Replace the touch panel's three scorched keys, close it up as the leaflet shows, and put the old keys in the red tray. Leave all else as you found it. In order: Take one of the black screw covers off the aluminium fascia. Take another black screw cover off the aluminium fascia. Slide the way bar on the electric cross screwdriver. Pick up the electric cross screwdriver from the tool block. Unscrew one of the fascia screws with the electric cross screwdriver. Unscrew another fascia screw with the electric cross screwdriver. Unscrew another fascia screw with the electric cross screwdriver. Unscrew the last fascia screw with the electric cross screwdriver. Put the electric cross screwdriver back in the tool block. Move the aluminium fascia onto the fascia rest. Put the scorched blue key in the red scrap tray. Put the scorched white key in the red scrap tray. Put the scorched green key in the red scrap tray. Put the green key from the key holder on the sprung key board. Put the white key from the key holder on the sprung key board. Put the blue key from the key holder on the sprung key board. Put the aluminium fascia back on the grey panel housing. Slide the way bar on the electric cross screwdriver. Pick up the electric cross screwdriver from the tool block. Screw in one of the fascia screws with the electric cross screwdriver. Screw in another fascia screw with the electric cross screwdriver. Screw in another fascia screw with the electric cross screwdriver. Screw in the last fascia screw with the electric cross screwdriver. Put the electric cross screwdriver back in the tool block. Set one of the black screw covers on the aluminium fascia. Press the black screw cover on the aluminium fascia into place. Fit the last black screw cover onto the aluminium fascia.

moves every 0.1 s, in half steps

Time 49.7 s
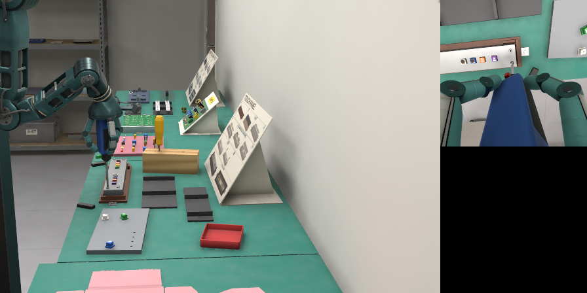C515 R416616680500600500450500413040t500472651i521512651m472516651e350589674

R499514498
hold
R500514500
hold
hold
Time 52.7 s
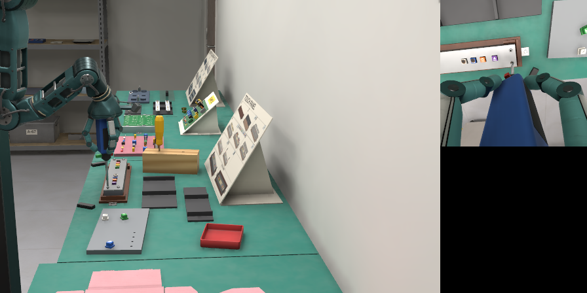C515 R416616680500600500450500413040t500472651i521512651m472516651e350589674

hold
hold
hold
hold
hold
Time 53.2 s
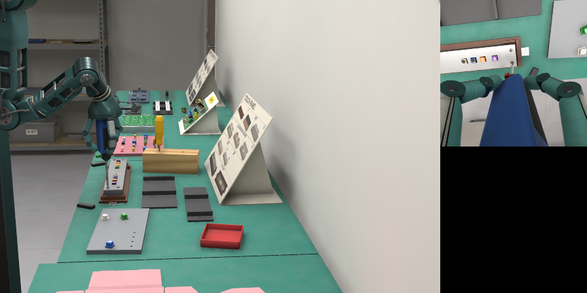C515 R416616680500600500450500413040t500472651i521512651m472516651e350589674

hold
hold
hold
hold
hold
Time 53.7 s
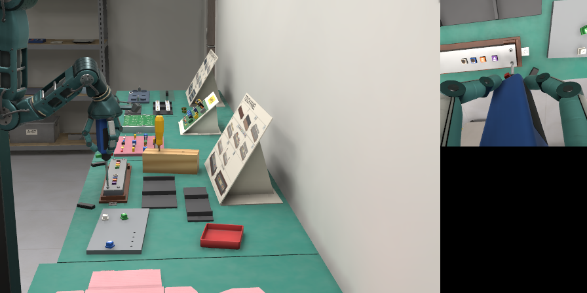C515 R416616680500600500450500413040t500472651i521512651m472516651e350589674

R500504500
R500490500
R500476510498498501500
R499462524500492500500
R494460553500482500500
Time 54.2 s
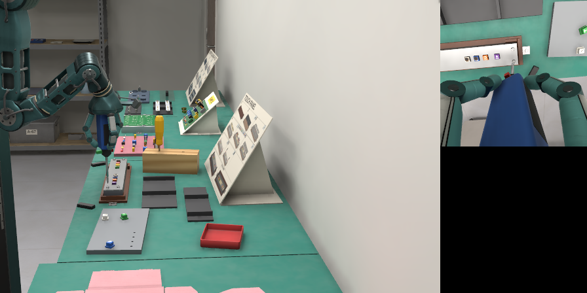C515 R416612682500600500452499412040t500472651i521512651m472516651e352590673

R489464583500472500500
R489472608500466500500
R488480620501462502500
R488488627503458500500
R488492627503458500500
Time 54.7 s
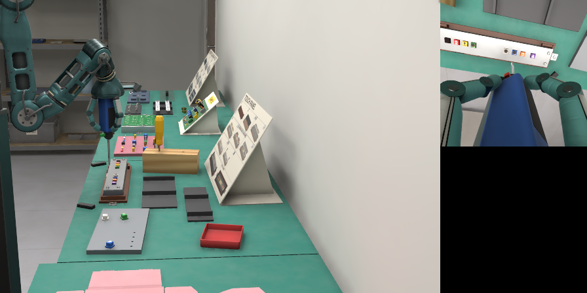C515 R413605708500600499481499402040t500472651i521512651m472516651e362590674

R488496627503460500500
R487500628503460500500
R486506626503458500500
R487510625503458500500
R490518616503462500500
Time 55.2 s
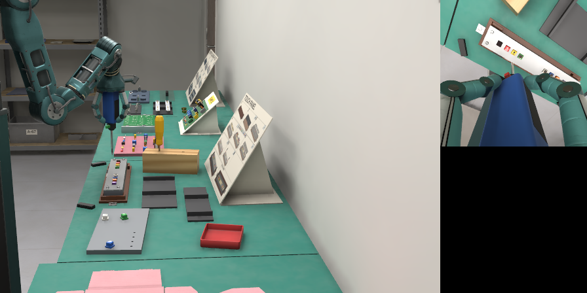C515 R410607740500600499517499401040t500472651i521512651m472516651e374588687

R491524601503468500500
R493528572503478500500
R495528542503486500500
R500518516
hold
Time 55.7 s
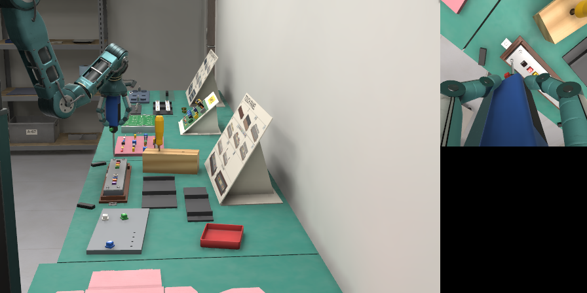C515 R408613757500600499534499406040t500472651i521512651m472516651e377585695

R502498499
hold
R500500500
R498506501
R497514500
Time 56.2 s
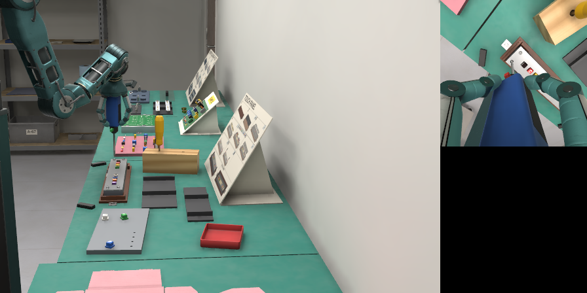C515 R408614757500600500534500406040t500472651i521512651m472516651e377585694

R497516500
R499512498
R499510498
R499514498
R500516500
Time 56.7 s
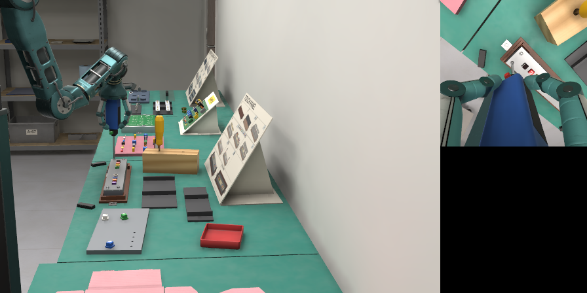C515 R408616757500600500534500406040t500472651i521512651m472516651e376586693

hold
hold
hold
hold
R499516498
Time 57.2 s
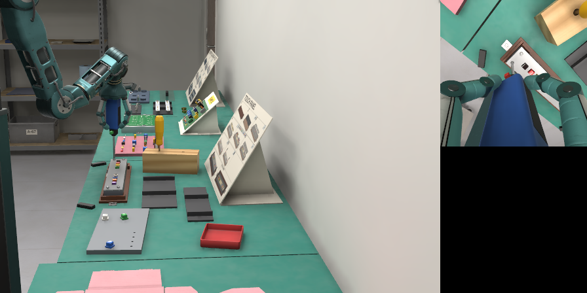C515 R408616757500600500534500406040t500472651i521512651m472516651e377586694

hold
hold
hold
hold
hold
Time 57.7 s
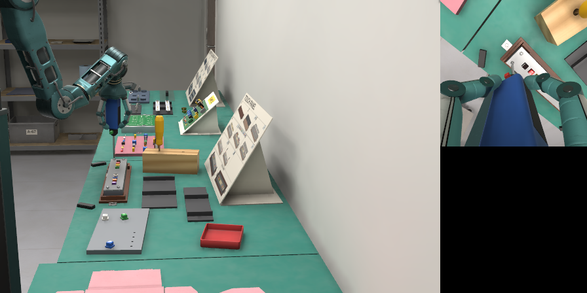C515 R408616757500600500534500406040t500472651i521512651m472516651e377586694

hold
hold
hold
hold
hold
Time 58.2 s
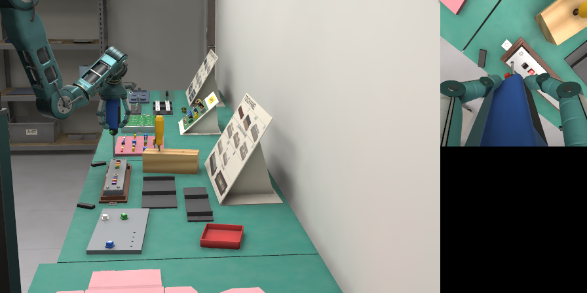C515 R408616757500600500534500406040t500472651i521512651m472516651e377586694

hold
hold
hold
hold
hold
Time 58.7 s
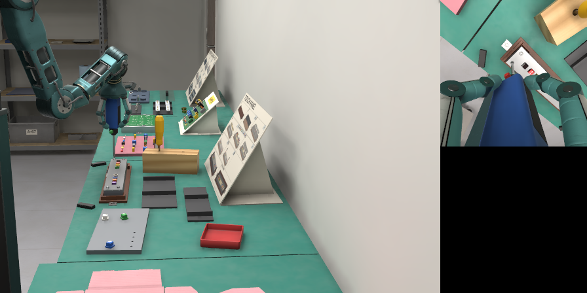C515 R408615757500600500534500406040t500472651i521512651m472516651e377586694

hold
hold
hold
hold
hold
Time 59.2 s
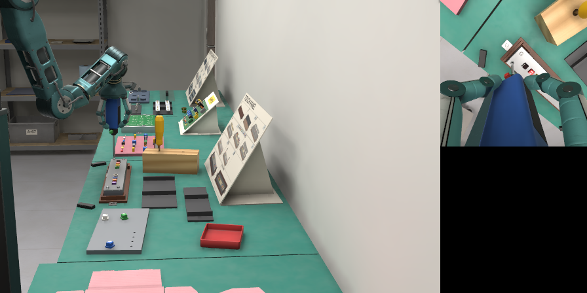C515 R408615757500600501534500406040t500472651i521512651m472516651e377586694

hold
hold
hold
hold
hold
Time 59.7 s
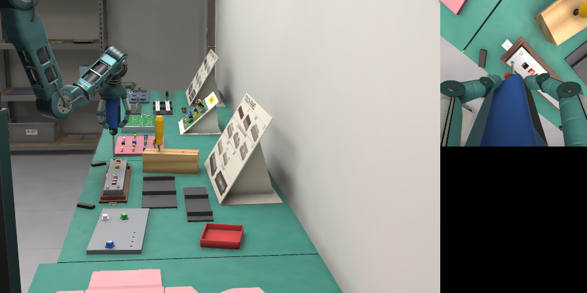C515 R408615757500600500534500406040t500472651i521512651m472516651e377586694

hold
hold
hold
hold
hold
